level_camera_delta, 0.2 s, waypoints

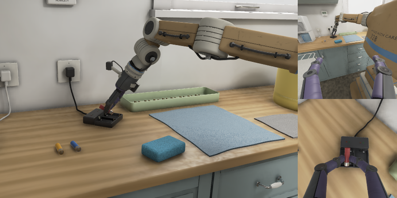R -119 353 1033, -51 85 14, 28 1 96, 8, tips 0 -13 145, 0 11 146. L 353 193 246, -23 23 94, 97 1 24, 126, tips 0 75 146, 0 -74 147. Camera 411, 1 29 96, 100 -4 0

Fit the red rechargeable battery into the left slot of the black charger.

R500500500500501500492t500510496i500487494 L500500500
